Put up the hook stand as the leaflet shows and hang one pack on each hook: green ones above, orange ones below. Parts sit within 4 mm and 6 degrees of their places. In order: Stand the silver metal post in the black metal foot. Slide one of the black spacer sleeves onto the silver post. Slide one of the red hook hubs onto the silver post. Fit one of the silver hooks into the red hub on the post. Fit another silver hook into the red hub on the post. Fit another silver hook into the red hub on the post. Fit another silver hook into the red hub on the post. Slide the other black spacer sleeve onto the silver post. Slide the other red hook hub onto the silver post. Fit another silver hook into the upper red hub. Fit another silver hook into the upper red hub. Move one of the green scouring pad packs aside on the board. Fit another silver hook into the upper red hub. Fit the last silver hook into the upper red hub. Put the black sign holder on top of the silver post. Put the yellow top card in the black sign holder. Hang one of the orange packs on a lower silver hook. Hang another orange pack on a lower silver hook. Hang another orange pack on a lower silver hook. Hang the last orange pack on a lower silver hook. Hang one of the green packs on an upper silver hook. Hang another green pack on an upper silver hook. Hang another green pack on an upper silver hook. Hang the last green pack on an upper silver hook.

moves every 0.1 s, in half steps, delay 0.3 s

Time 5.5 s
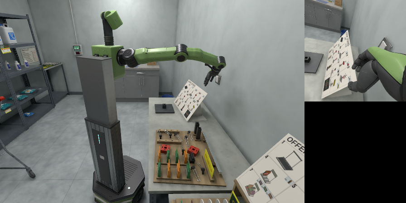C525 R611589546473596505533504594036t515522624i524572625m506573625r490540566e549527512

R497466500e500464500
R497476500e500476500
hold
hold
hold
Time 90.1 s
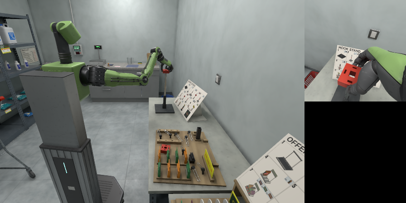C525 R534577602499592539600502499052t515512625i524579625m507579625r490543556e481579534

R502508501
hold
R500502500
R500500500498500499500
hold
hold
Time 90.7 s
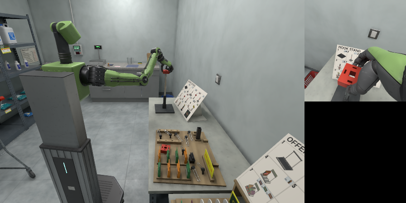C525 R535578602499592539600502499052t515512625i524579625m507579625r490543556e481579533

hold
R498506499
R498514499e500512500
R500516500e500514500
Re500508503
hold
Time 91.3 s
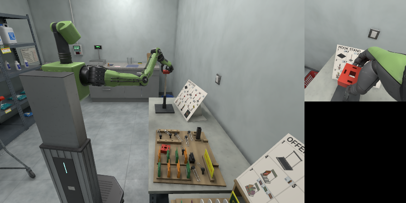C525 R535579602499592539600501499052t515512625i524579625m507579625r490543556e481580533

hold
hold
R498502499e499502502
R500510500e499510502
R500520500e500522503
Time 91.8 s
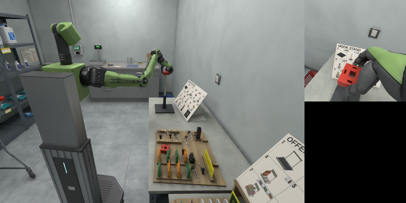C525 R535581602499592538600501499052t515512625i524579625m507579625r490543556e481582533

R500530500e500532503
R498540499e500538500
R498548499e498544499
R500548500e500546500
R500544500e500544500
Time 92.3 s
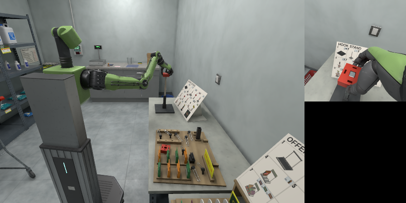C525 R535586602499592538600501499052t515512625i524579625m507579625r490543556e481586533

R498544499e500544500
R498546499e500544500
R498546499e500544500
R500544500e500542500
R500542500e500542500
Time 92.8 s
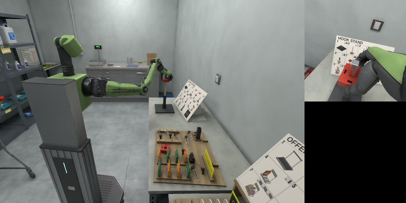C525 R535599602499592538600501499052t515512625i524579625m507579625r490543556e481599533

R498542499e500542500
R498546499e500544500
R500546500e500544500
R500546500e500544500
R498544499e500544500
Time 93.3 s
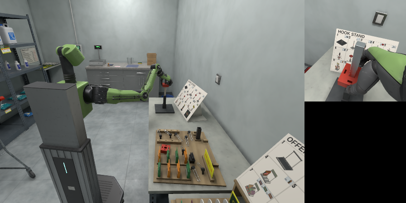C525 R535611602499592538600501499052t515512625i524579625m507579625r490543556e481611533

R498544499e500544500
R498542499e500542500
R500544500e500542500
R500542500t503531493i498485498m499486496e500540500
R500536500e500538503
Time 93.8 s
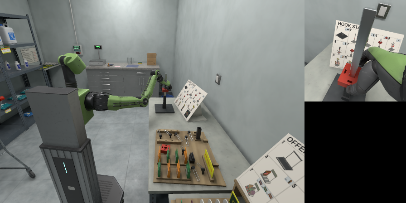C525 R535624602499592538600501499052t515512625i524579625m507579625r490543556e481623533

R498526499e500530503
R498516499e500520503
Re500508503
hold
hold
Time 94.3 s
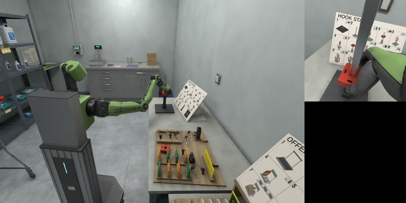C525 R535634602499592538600501499052t516512624i523579625m506579625r490543556e481634533

hold
Rt501521497i500488499m500490498
Rt500506500i500497500m500497500
Rt500499500i500501500m500501500
Rt500498500i499502500m500502500
Rt500498500i500504500m500504500
Rt500496500i500505500m500504500
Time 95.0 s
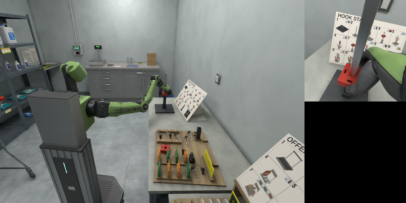C525 R535634602499592538600501499053t516512624i524580626m506580626r490543556e481635533

Rt500491500i500509500m500509500r500498504
Rt500494500i500507500r500497507
hold
Rt499500500r500499505
Rr500500504
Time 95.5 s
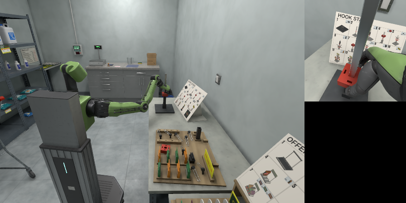C525 R535634602499592538600501499065t516506625i524586626m506586626r490543557e481635533

hold
R500498500t500501500
R500490497
R499480492
R500470487
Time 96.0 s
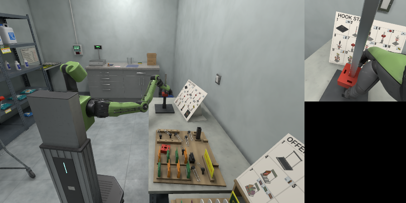C525 R535634602499592538600501499073t515503625i523590626m506591626r490540566e481635533

R500464484502500501500
R501456483
R503454481
R501464483500498500500
R501478490
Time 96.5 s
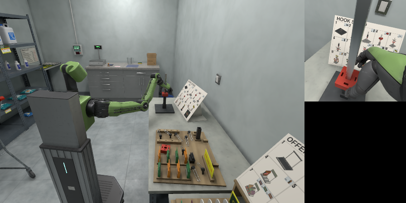C525 R535628599499592539600502499072t515503625i523590626m506591626r490540566e482632533

R500490497
hold
hold
hold
hold
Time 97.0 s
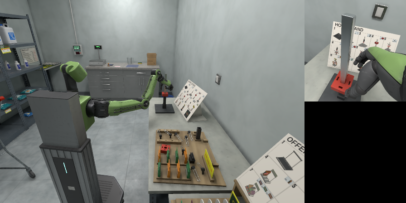C525 R535620596498592539600502500072t515503625i523590626m506591626r490540566e483628533

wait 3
Rt500498500i499503500m500493498
Rt500493500i496508500m499473489
Rt500488499i494512499m499460470
Rt500487498i493512498m500462459
Rm501479461
Rt500495499
hold
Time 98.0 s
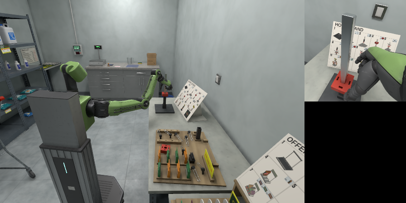C525 R535620596498592539600502500069t515495624i519601625m505557606r490540566e483628533

Rm500500497
hold
R500498497501502498500t500510502i500495502
R499488486504504493500t500517502i500488502
R498478472506506487500t500516501
R494466461511508481500t500511500i500488500
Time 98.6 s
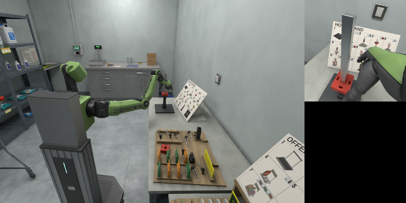C525 R535620596498592539600502500072t515488623i515606624m506544574r490540566e483628533

R488462456513508475500t500510500i500490500
R477462452512506473500t500514500i500489500
R469462453512504473500t500513500i500489500
R459464455513502472500t500510500i500489500
R451468456513500472500t500502500i500489500
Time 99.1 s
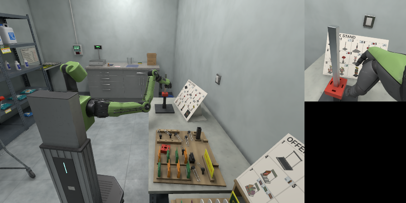C525 R534613587517587547599485493042t515509625i515587626m506544574r490540566e488635525

R444472455512498473500t500501500i500495500
R437478457511496475500t500502500i499496500
R428484458509492474500t500503499i500496499
R426488461508490475500t501509498i501489498m500500498r500500498
R439492470505490481500t500501500i500499500m500500501r500499500
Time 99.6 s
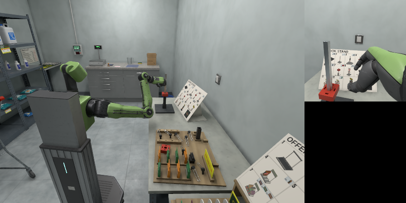C525 R524604577537575555592463489024t515519625i516573626m506544574r490540566e492640514

R459496481505494488500m500500501
R481500492502496494500r500500501
hold
hold
hold
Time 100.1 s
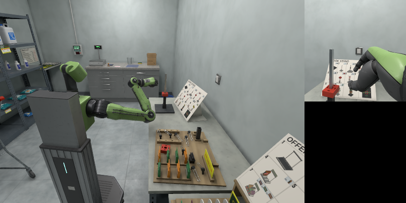C525 R507601568547562563583445492019t515523624i515570626m506543574r490540566e496641504

R500498500
R500492500
R500484500e499486504
R499474502e500472500
R497462500e500462497
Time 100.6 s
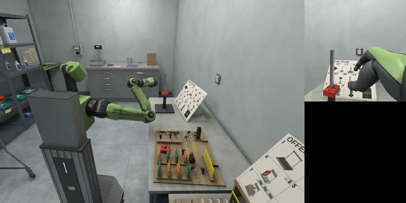C525 R507601568547562563583445492020t515522625i515571626m506544575r490540566e496641504

R498454499e500456503
R500446500e497454510
R500452500e499456507
R499458502e499460502
R500460500e500460500
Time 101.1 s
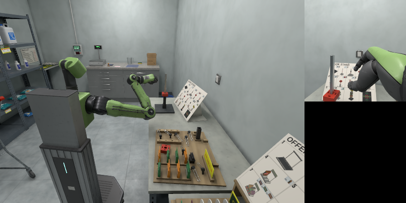C525 R507592568547562563583445492020t515522625i515571626m506544575r490540566e496634505

R500458500e499460502
R498460499e500460500
R497462500e500462497
R499460502e501460498
R500458500e500458500
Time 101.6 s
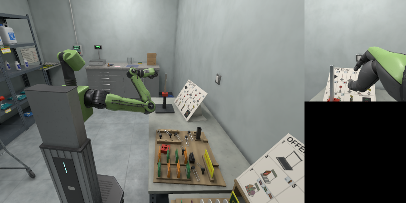C525 R507580568546562564583445492020t515522625i515571626m506544575r490540566e495622506

R500460500e500460500
R500460500e500460500
R499458502e499460502
R497458500e500458500
R497458500e500458500
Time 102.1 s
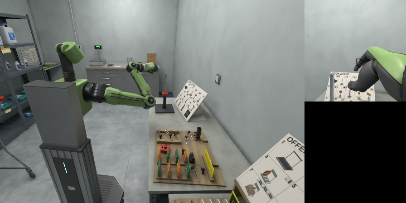C525 R507569568546562564583445492020t515522625i515571626m506544575r490540566e495611506

R500458500e501458498
R500458500e500458500
R500458500e500458500
R499460502e501460498
R499468502e502462491
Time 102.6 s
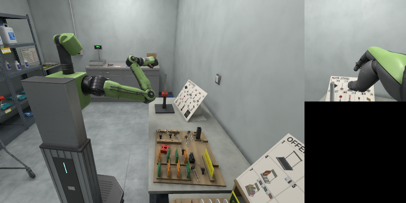C525 R507558568546562564583445492020t515522625i515571626m506544575r490540566e495600506

R498478499e503470490
R498488499e501484496
hold
hold
hold
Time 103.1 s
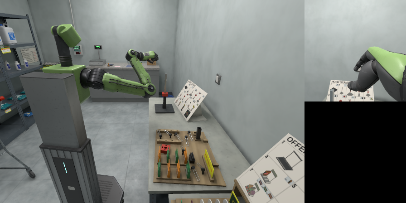C525 R507549568547562563583445492020t515522625i515571626m506544575r490540566e496590505

R500498500
hold
R503514503494500500500
R509538505486502501500
R515566507477502499500
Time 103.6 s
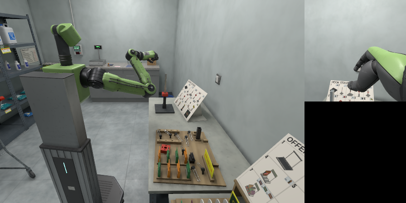C525 R507548568547562563583445492020t515522625i515571626m506544575r490540566e496589505

R519588508472502500500
R520598504467502501500
R518598500465502502500
R516594493465502502500
R516594487466502500500
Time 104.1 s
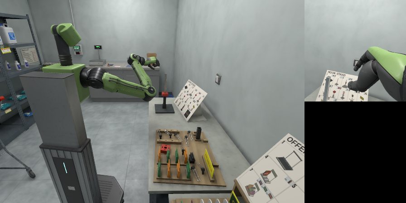C525 R511565569547572550583445501020t515522625i515571626m506544575r490540566e496593499

R515594482466500500500
R515594476466500500500
R513594472466500500500
R514594468466500500500
R517592462466502500500
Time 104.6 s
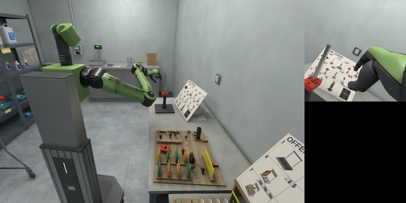C525 R516591564548585524583448517020t515522625i515571626m506544575r490540566e496598489

R516590456466502500500
R514588452466500500500
R512586448466500500500
R513580443466500500500
R515574442466500500500
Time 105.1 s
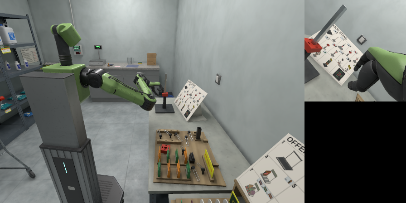C525 R520616552548588496584456532020t515522625i515571626m506544575r490540566e496599478

R513572438466500500500
R511570431466500500500
R509568424466500500500
R507564420466500500500
R507558417466498500500
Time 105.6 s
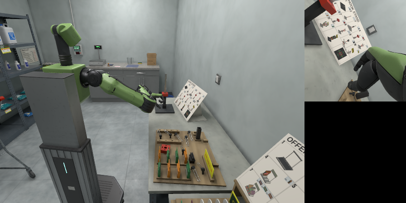C525 R524637535548582469583468545020t515522625i515571626m506544575r490540566e496598468

R509554414466498500500
R511550410466498500500
R511544410465498502500
R509534421470500501500
R505522441479500500500
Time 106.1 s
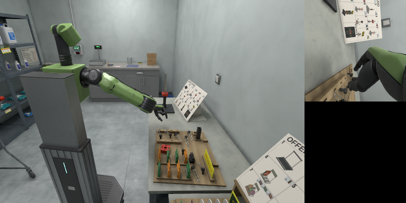C525 R527652511549568445583485554020t515522625i515571626m506544575r490540566e496594458

R500512466489500501500
R499506486494500500500
R498502499
R499500502
hold
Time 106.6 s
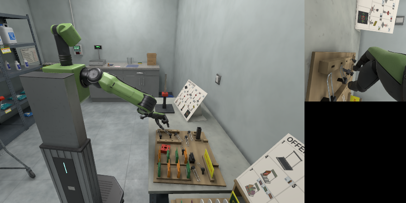C525 R528658495549556433582496557020t515522625i515571626m506544575r490540566e496590453

R505502497
R513508490500502500500
R520516483500504500500
R523522475
R520522473
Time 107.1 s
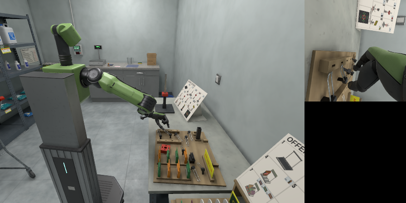C525 R529659494549556433582497557020t515522625i515571626m506544575r490540566e496590453

R518518476
R513516482
R509512486500500503500
R507510488
R508508491
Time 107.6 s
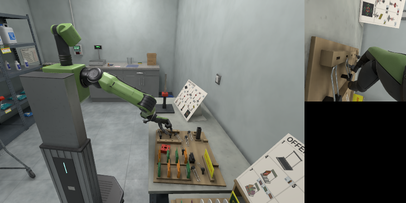C525 R535664488547556432583497555020t515522625i515571626m506544575r490540566e495589451

R505506494
hold
hold
Rt500503500i500499500
Rt500507500i500494500
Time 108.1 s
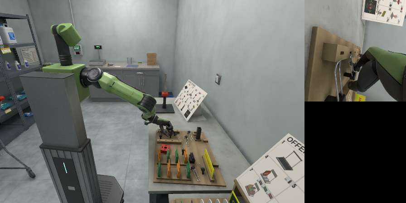C525 R537666485547556432583498555020t515522625i515571626m506544575r490540566e495589450

hold
Rt500506500i500494500
Rt500505500i500494500
Rt500504500i500494500
Rt500505500i500494500
Rt500501499i500497499
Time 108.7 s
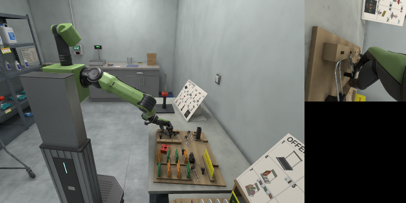C525 R537666485547556432583498555009t515530625i516564626m506544575r490540566e495589450

Rt500507498i501493498m500500499r500500499
Rt501512496i502488496m500500497r500500497
Rt501516495i502486495
Rm500500497r500500497
Ri502486495m500500497r500500497
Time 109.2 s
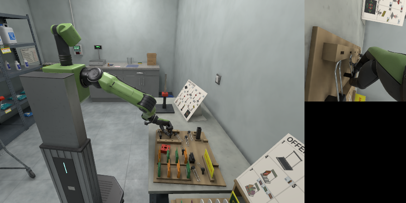C525 R537666485547556432583498555006t515532624i515561626m506544574r490540565e495589450

Rm500500497
Rm500500497r500500497
hold
R500494500m500500497r500501497
R500484500e500484500
R500470500e500470500
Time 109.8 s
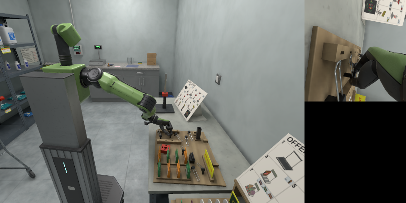C525 R537666485547556432583498555005t515532624i516560625m506544569r490540560e495589450

R500458500t502515495m500500497r500501498e502458501
R500446500e503450503
R498442499e505446504
R498446499t502514496m500501498r500501499e503450503
R500450500e502452501
